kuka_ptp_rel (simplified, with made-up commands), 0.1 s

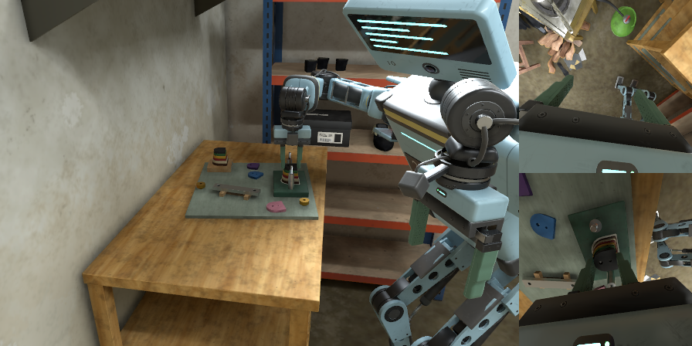R joints 130 72 -92 129 -85 92 -18, 400 -318 88, 0 0 -100, -97 26 0, 38. L joints 15 116 34 106 118 -95 29, 429 418 244, 0 0 -100, 0 -100 0, 110. Torso joints 330. Base. Camera 786 801 575, -23 -89 -40, -97 25 0

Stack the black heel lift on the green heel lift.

R: PTP_REL {A1 0.02, A2 -0.01, A3 -0.01, A4 0.09, A5 -0.06, A6 0.01, A7 0.09}
R: GRIP(48.2)
